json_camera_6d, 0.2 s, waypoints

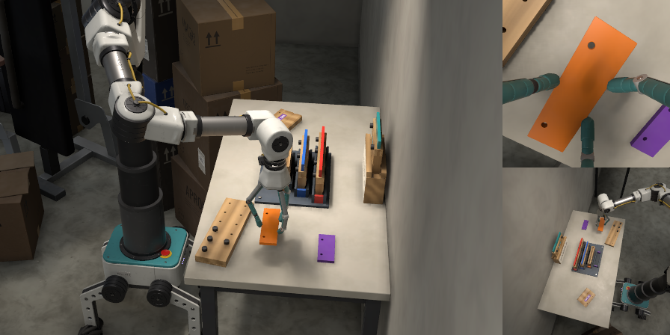R 65 161 2061, 1 82 57, 100 4 -7, 54, tips 0 -38 199, 26 17 199, -25 17 199. Base. Camera 1381, 0 -82 -57
{"arm": {"position": [0.065, 0.161, 2.061], "rotation": [0.085, -0.567, 0.819, 0.996, 0.043, -0.074], "gripper": 0.054, "thumb": [0.000, -0.038, 0.199], "index": [0.026, 0.017, 0.199], "middle": [-0.025, 0.017, 0.199]}, "base": [0.000, 0.000, 0.000]}

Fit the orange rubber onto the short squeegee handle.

{"arm": {"position": [0.068, 0.116, 2.071], "rotation": [-0.252, -0.552, 0.795, 0.968, -0.149, 0.203], "gripper": 0.039, "thumb": [0.000, -0.022, 0.196], "index": [0.017, 0.002, 0.196], "middle": [-0.018, 0.005, 0.196]}, "base": [0.000, 0.000, 0.000]}
